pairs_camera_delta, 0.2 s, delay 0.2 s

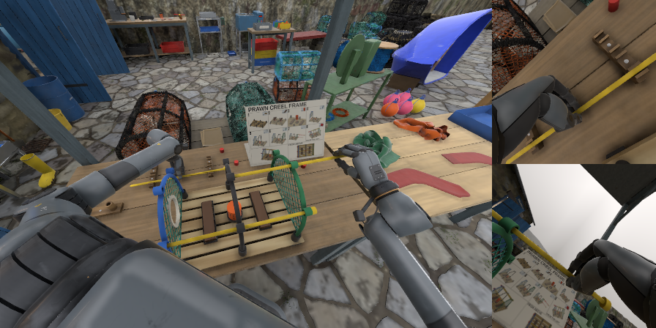R 301 -23 533, -22 -30 93, -20 -92 -34, 4, tips 17 35 124, 24 57 124, 6 55 125, -13 54 121. L -318 56 801, 11 94 31, 19 28 -94, 5, tips 16 -35 123, 24 -56 124, 6 -56 124, -13 -55 121. Base. Camera 658, 0 -67 -74

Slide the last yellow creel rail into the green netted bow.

R: position x=-11 y=+1 z=-2 rotation rx=+0.0 ry=-0.2 rz=+0.1 grip=-4 thumb thumb_x=+3 thumb_y=+21 thumb_z=-8 index index_x=-1 index_y=-8 index_z=-3 middle middle_x=+0 middle_y=-7 middle_z=-3 ring ring_x=+0 ring_y=-3 ring_z=-1 | L: position x=+0 y=+0 z=+0 rotation rx=+0.0 ry=-0.1 rz=-0.1 grip=-5 thumb thumb_x=+2 thumb_y=-20 thumb_z=-8 index index_x=-1 index_y=+10 index_z=-4 middle middle_x=+0 middle_y=+7 middle_z=-3 ring ring_x=+0 ring_y=+3 ring_z=-1 | base forward=+0 left=+0 turn_left=+0.0
